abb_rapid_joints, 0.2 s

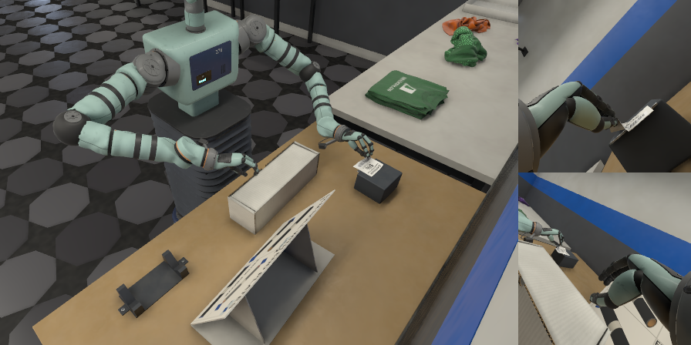R joints 51 87 -67 127 -13 -15 114, 466 -186 993, 33 47 -82, 73 42 54, 26, tips 13 20 105, 18 59 105, 3 59 105. L joints 39 45 -55 84 -50 -51 135, 646 228 911, 86 -6 -50, -50 3 -86, 1, tips 13 -26 105, 18 -38 104, 4 -42 104. Torso joints 269. Base. Camera 1009 -698 1705, -51 52 -69, 72 69 -1
T_ROB_R: MoveAbsJ [51.2,86.6,-67.1,127.0,-13.5,-14.9,114.3], vmax, fine, tool0;
T_ROB_R: g_MoveTo 26.1;
T_ROB_R: Set_thumb [12.8,20.1,104.6];
T_ROB_R: Set_index [17.7,58.7,105.5];
T_ROB_R: Set_middle [3.3,58.9,105.1];
T_ROB_L: MoveAbsJ [39.3,45.2,-54.8,83.8,-49.5,-50.8,135.3], vmax, fine, tool0;
T_ROB_L: g_MoveTo 1.4;
T_ROB_L: Set_thumb [12.6,-26.1,105.1];
T_ROB_L: Set_index [17.6,-38.2,104.1];
T_ROB_L: Set_middle [3.9,-42.0,104.1];
Set_torso [269.4];
Set_base [0.0,0.0,0.0];

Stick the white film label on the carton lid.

T_ROB_R: MoveAbsJ [50.7,86.9,-66.7,127.4,-13.8,-15.1,114.5], vmax, fine, tool0;
T_ROB_R: g_MoveTo 26.3;
T_ROB_R: Set_thumb [12.9,19.9,104.7];
T_ROB_R: Set_index [17.7,58.0,105.5];
T_ROB_R: Set_middle [3.3,58.2,105.3];
T_ROB_L: MoveAbsJ [39.7,46.7,-53.6,87.2,-46.1,-50.8,131.7], vmax, fine, tool0;
T_ROB_L: g_MoveTo 0.0;
T_ROB_L: Set_thumb [14.6,-45.1,99.1];
T_ROB_L: Set_index [16.6,-35.2,103.2];
T_ROB_L: Set_middle [3.9,-41.0,104.1];
